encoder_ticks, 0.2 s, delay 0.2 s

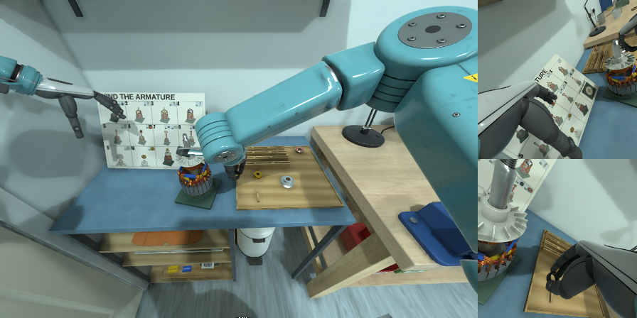R joints 125 14 -115 110 77 -87 128, 498 -75 952, 0 0 -100, 84 -54 0, 17, tips 15 30 124, 21 62 125, 4 62 125. L joints 104 34 -63 39 101 -83 -39, 667 290 1067, -5 -14 -99, -68 73 -7, 96, tips 15 12 123, 21 -106 124, 4 -106 125. Torso joints 242. Base. Head -12 42. Camera 177 -18 1303, 73 -15 -67, -21 -98 0
3473,2202,743,3300,2921,1059,3499,17,15,30,124,21,62,125,4,62,125,3227,2430,1332,2487,3199,1098,1608,96,15,12,123,21,-106,124,4,-106,125,242,0,0,2048,1911,2526

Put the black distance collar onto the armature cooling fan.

3538,2113,834,3110,3013,1034,3306,2,17,49,117,20,50,121,4,54,122,3228,2430,1332,2488,3199,1097,1609,96,15,12,123,21,-106,124,4,-106,125,242,0,0,2048,1912,2526
